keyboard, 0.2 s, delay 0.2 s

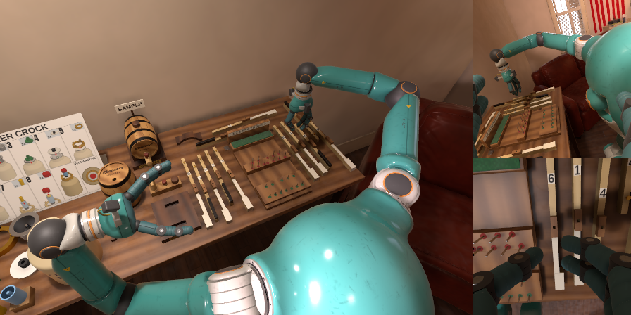R 235 738 808, 2 100 -1, 92 -1 40, 17, tips 0 -18 145, 12 17 147, -12 17 147. L -134 499 322, 90 7 42, 37 35 -86, 126, tips 0 75 145, 12 -74 147, -12 -74 147. Base. Camera 893, 0 75 66, 100 0 0

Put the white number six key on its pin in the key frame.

R> d1 r1 w1
